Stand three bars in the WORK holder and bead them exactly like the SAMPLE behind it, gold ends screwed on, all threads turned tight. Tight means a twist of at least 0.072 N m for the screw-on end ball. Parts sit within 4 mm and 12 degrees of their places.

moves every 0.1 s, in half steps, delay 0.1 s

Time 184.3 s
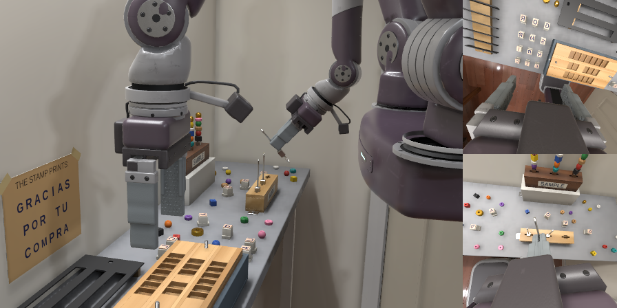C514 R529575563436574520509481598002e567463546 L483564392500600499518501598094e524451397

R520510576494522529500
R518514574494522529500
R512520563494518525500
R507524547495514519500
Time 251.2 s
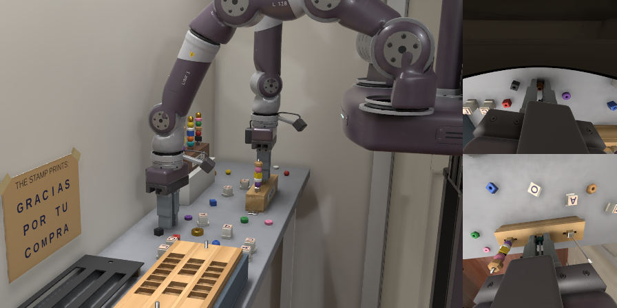C514 R523599571500600500520500598017e533472572 L470612519500600500542500591015e507496510

hold
hold
R502498502500500500510
hold
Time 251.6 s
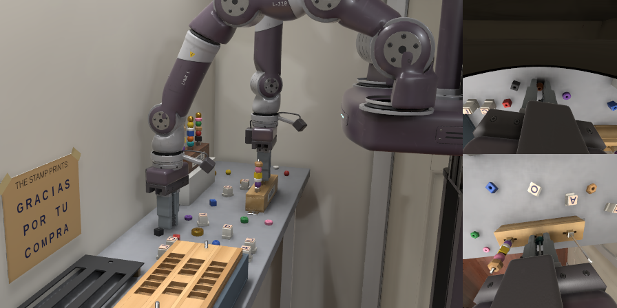C514 R523599571500600500520500598017e533472572 L470612519500600500542500591015e507496510

hold
hold
R502496500 L502494500
R502478500 L502478500
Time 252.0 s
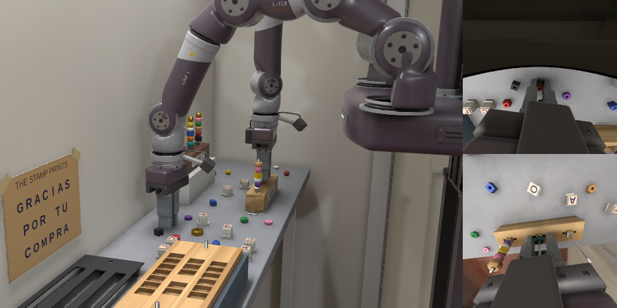C514 R523598571501600500520500598027e533472572 L470612519500600500542500591015e507496510

R502454500 L504458501
R504430499 L514430510
R502418502 L523410521
R504430514500504500500 L537408533
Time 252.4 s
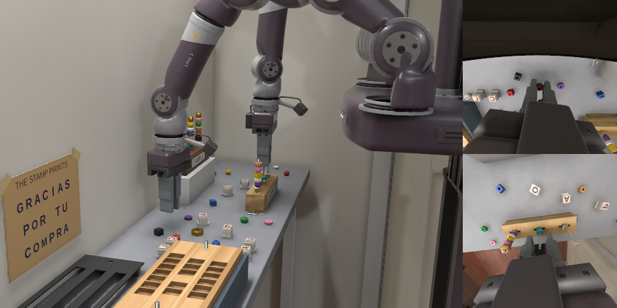C514 R523587571500600500520500598027e538464573 L472601520499600500542500591015e509488510

R507452531500510502500 L547416543
R514472565500518502500 L557428552
R518484592501526504500 L564438559
R520496606501532506500 L569448564
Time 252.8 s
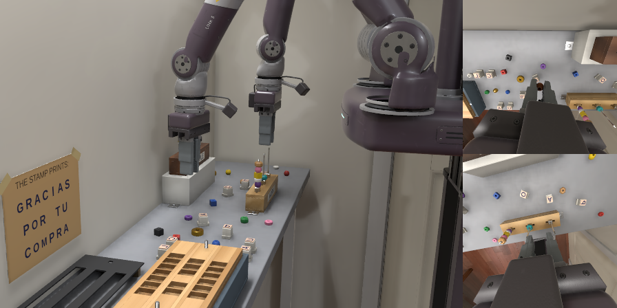C514 R525577581498600500530501595027e547454580 L482583530499600500542501591015e520472514

R521502610503534506500 L573456568
R521508608505534503500 L575464569
R521512608505532503500 L577472569
R521514608505532505500 L579480569
